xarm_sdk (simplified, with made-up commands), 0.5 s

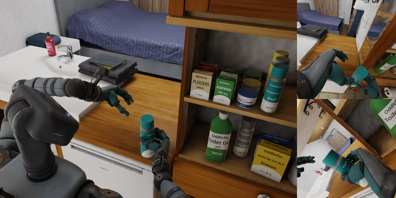R 437 -140 133, 41 91 -1, 91 -41 2, 49, tips 10 16 124, 21 79 125, 4 79 125, -12 80 122, -26 76 109. L 425 -59 251, 23 -65 -72, -94 -35 1, 65, tips 15 -7 124, 24 -87 126, 6 -87 125, -10 -40 66, -21 -39 59. Camera -250 -459 777, 77 36 -53, 42 -91 0
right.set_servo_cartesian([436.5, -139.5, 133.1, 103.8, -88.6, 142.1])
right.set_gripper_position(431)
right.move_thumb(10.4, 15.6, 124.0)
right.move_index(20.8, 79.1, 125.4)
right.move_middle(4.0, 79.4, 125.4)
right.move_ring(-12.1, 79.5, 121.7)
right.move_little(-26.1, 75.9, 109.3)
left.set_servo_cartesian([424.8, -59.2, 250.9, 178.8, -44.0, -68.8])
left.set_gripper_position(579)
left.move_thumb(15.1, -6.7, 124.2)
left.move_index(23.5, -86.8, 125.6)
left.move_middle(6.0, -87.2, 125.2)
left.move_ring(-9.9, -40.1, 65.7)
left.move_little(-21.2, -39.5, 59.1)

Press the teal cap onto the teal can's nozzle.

right.set_servo_cartesian([437.2, -246.7, 129.8, 118.8, -88.6, 107.0])
right.set_gripper_position(301)
right.move_thumb(15.7, 65.5, 104.2)
right.move_index(20.2, 50.6, 118.2)
right.move_middle(4.8, 63.6, 121.4)
right.move_ring(-10.9, 71.6, 120.6)
right.move_little(-26.0, 73.4, 109.4)
left.set_servo_cartesian([413.6, -14.4, 263.3, 178.8, -43.9, -68.7])
left.set_gripper_position(575)
left.move_index(23.5, -87.2, 125.7)
left.move_middle(6.1, -87.2, 125.2)
left.move_ring(-10.0, -40.0, 65.8)
left.move_little(-20.9, -39.5, 59.3)
